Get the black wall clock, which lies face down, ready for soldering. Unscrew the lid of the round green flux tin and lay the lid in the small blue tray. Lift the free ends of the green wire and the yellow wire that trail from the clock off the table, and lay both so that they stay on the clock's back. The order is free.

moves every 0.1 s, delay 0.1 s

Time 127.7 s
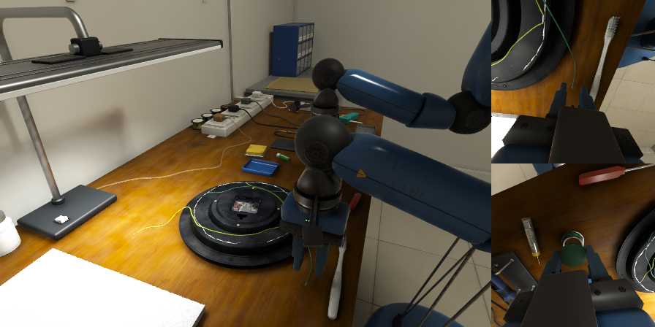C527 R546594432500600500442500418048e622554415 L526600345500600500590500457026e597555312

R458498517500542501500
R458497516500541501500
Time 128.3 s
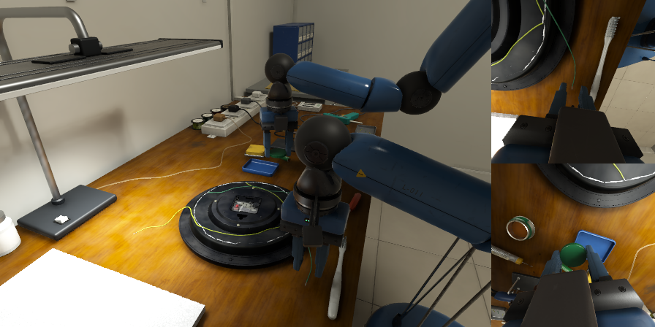C527 R519593444501600500400501500048e595543423 L526600345500600500590500457026e597555312

R479518508500528500500
R489514504500516501500
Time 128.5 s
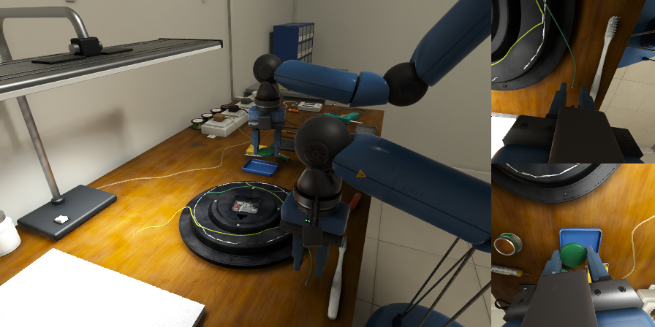C527 R512594447500600500404501528048e589539425 L526600345500600500590500457026e597555312

hold
hold
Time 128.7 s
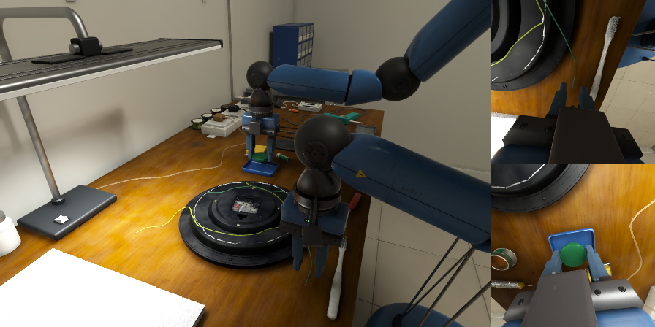C527 R509598448500600499409500541048e586537426 L526600345500600500590500457026e597555312

R501499499500500500500
R501500500
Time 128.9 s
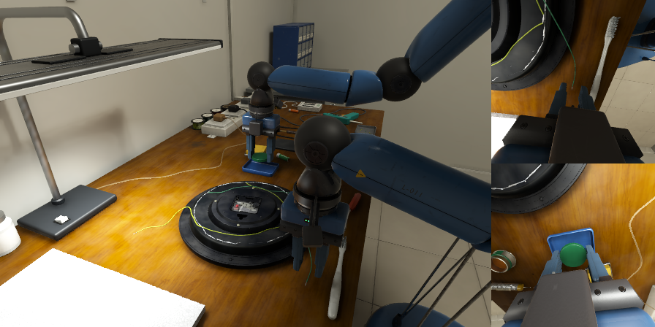C527 R509598448499600500409500542048e587538426 L526600345500600500590500457026e597555312

R500502500
R500510500
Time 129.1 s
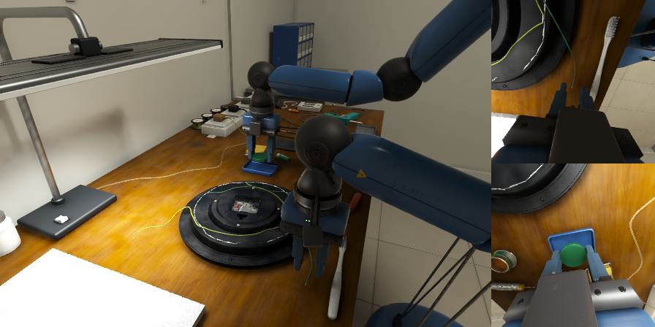C527 R510598448500600500409500542048e587538426 L526600345500600500590500457026e597555312

R499518500
R500517500
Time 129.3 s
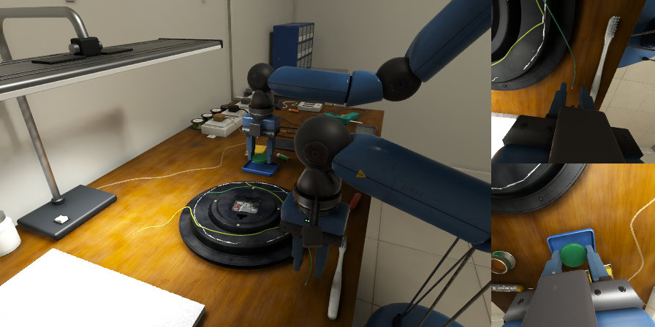C527 R509600448500600499409500542048e586537426 L526600345500600500590500457026e597555312

R500511499501500500510
R500506499501500500505
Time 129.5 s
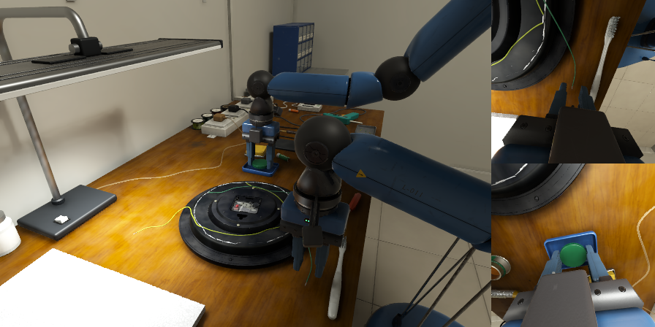C527 R509604448500600499409500542048e586537426 L526600345500600500590500457026e597555312

R500501500500500500500
hold
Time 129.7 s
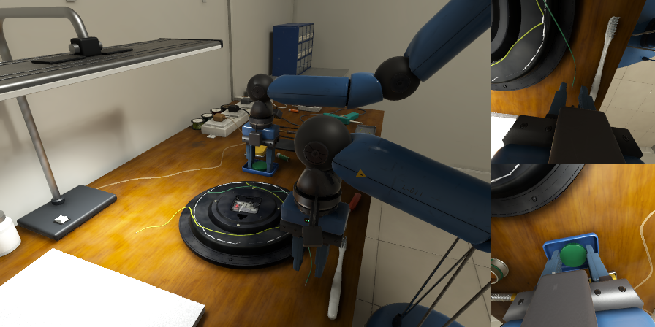C527 R509606448500600500409500542048e586537426 L526600345500600500590500457026e597555312

hold
R500500500
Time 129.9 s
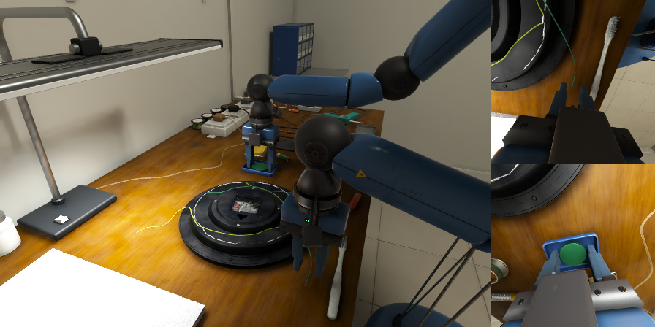C527 R509605448500600500409500542053e586537426 L526600345500600500590500457026e597555312

hold
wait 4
R500489500
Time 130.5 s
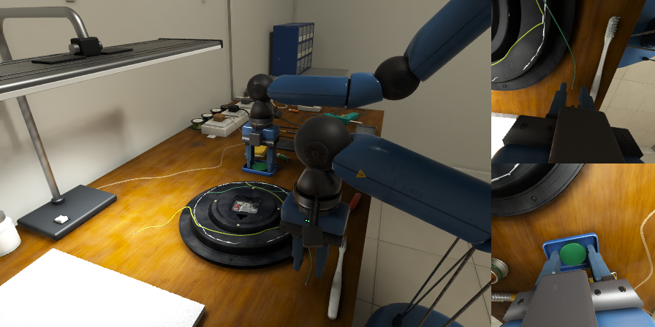C527 R509606448500600500409500542053e586537426 L526600345500600500590500457026e597555312

R500478500 L500501500
R500473500 L502510501
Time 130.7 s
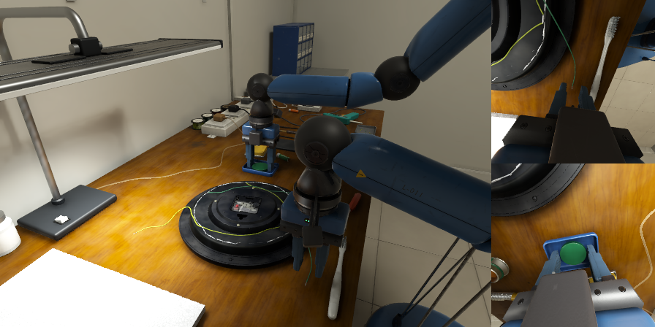C527 R509604448500600500409500542053e586537426 L526600345500600500590500457026e597555312

R501473499 L503518501
R501472499 L502516501
